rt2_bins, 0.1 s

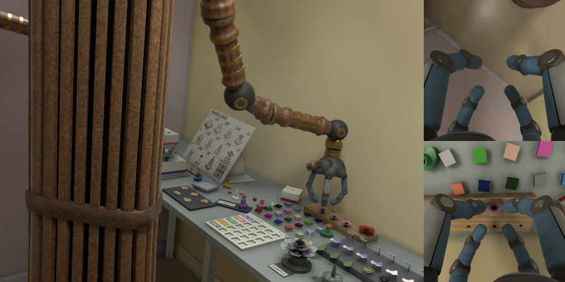R 459 -699 87, 0 0 -100, 100 -8 0, 44, tips 0 -32 179, 32 0 179, 0 32 179, -32 0 179. L 373 414 323, 0 0 -100, -71 -71 0, 60, tips 0 40 179, 40 0 179, 0 -40 179, -39 0 179. Base. Camera -1239 -504 709, 95 16 -25, 19 -98 10

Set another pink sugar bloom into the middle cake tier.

0 128 128 125 128 128 128 198 128 128 128 128 128 128 128 128 128 128 128 128 128 128 128 128 128 128 176 128 128 128 128 128 128 128 128 128 128 128 128 128 128 128
